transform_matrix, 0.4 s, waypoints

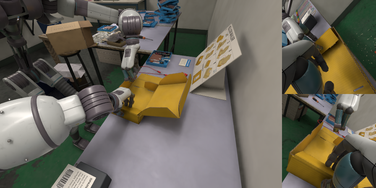R 645 -88 65, -1 15 -99, 8 99 15, 35, tips 22 30 153, 30 85 155, 6 85 155. L 629 100 111, 25 15 -96, 1 99 16, 15, tips 24 -33 133, 25 -83 135, 8 -54 93. Base. Camera 878 -413 533, -29 66 -70, 93 36 -5
right matrix: -0.996 0.085 -0.008 0.645 0.083 0.985 0.150 -0.088 0.020 0.149 -0.989 0.065; gripper: 0.035; thumb: 0.022 0.030 0.153; index: 0.030 0.085 0.155; middle: 0.006 0.085 0.155
left matrix: -0.967 0.007 0.255 0.629 0.047 0.988 0.149 0.100 -0.251 0.156 -0.955 0.111; gripper: 0.015; thumb: 0.024 -0.033 0.133; index: 0.025 -0.083 0.135; middle: 0.008 -0.054 0.093
base: 0.000 0.000 0.000

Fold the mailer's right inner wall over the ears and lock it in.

right matrix: -0.996 0.086 -0.008 0.645 0.084 0.985 0.150 -0.089 0.021 0.149 -0.989 0.064; gripper: 0.032; thumb: 0.022 0.031 0.153; middle: 0.005 0.083 0.155
left matrix: -0.960 0.012 0.279 0.700 0.082 0.968 0.238 0.131 -0.267 0.251 -0.930 0.098; index: 0.026 -0.083 0.135
